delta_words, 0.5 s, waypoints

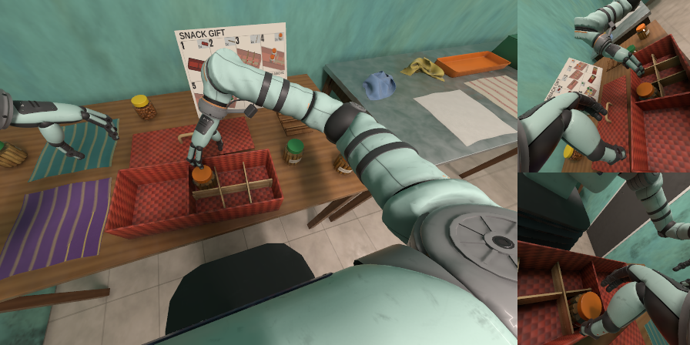R -115 384 277, 0 100 0, -62 0 -79, 62, tips 12 2 105, 18 76 106, 3 76 105. L -323 290 232, 0 100 1, -62 0 -79, 56, tips 13 -5 104, 18 -74 105, 3 -73 105. Base. Head -17 52. Camera 542, 4 86 51, 100 -4 0

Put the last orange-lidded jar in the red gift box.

R right 178 up 2 away 57 cw 35 open 1t500500500i500499500m500500500 L right 1 tipaway 0 open 1t500500500i500500500m500500500 B500500500
